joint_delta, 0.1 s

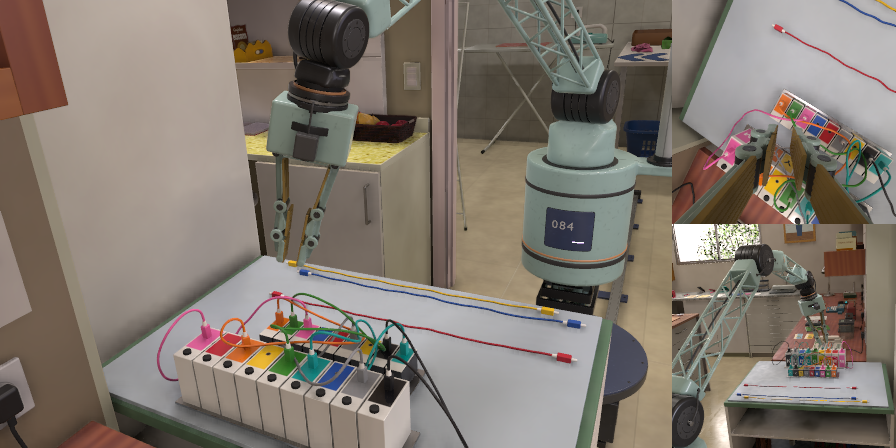R joints 14 49 63 -14 60 -30, 1004 -317 222, 8 -23 -97, -36 90 -25, 20. Torso joints 49. Base. Camera 1692 170 597, -80 -47 -38, -48 87 -7

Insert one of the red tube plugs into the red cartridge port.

R489508506419528479500
